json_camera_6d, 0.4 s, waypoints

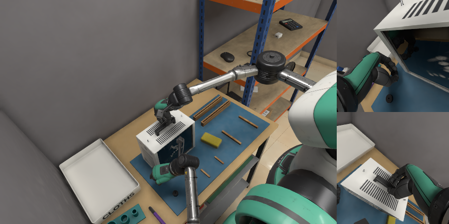R -17 42 930, 10 71 70, -73 -43 54, 17, tips 15 31 124, 21 63 125, 3 62 125, -12 61 122, -28 61 109. L -30 285 955, 1 55 84, 100 -7 4, 15, tips 16 -32 124, 23 -59 124, 6 -64 126, -10 -43 56, -22 -42 51. Base. Camera 957, -10 -69 -72
{"right": {"position": [-0.017, 0.042, 0.930], "rotation": [-0.677, 0.562, -0.475, -0.729, -0.426, 0.536], "gripper": 0.017, "thumb": [0.015, 0.031, 0.124], "index": [0.021, 0.063, 0.125], "middle": [0.003, 0.062, 0.125], "ring": [-0.012, 0.061, 0.122], "little": [-0.028, 0.061, 0.109]}, "left": {"position": [-0.030, 0.285, 0.955], "rotation": [-0.081, -0.832, 0.548, 0.997, -0.071, 0.039], "gripper": 0.015, "thumb": [0.016, -0.032, 0.124], "index": [0.023, -0.059, 0.124], "middle": [0.006, -0.064, 0.126], "ring": [-0.010, -0.043, 0.056], "little": [-0.022, -0.042, 0.051]}, "base": [0.000, 0.000, 0.000]}

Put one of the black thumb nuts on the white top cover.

{"right": {"position": [-0.018, 0.035, 0.923], "rotation": [-0.684, 0.559, -0.470, -0.723, -0.430, 0.541], "gripper": 0.054, "thumb": [0.015, 0.011, 0.124], "index": [0.021, 0.084, 0.125], "middle": [0.003, 0.083, 0.125], "ring": [-0.012, 0.083, 0.122], "little": [-0.028, 0.084, 0.109]}, "left": {"position": [-0.065, 0.267, 0.931], "rotation": [0.227, -0.805, 0.548, 0.973, 0.157, -0.172], "gripper": 0.001, "thumb": [0.014, -0.042, 0.121], "index": [0.023, -0.058, 0.124], "middle": [0.006, -0.055, 0.123], "ring": [-0.010, -0.043, 0.055], "little": [-0.021, -0.040, 0.053]}, "base": [0.000, 0.000, 0.000]}
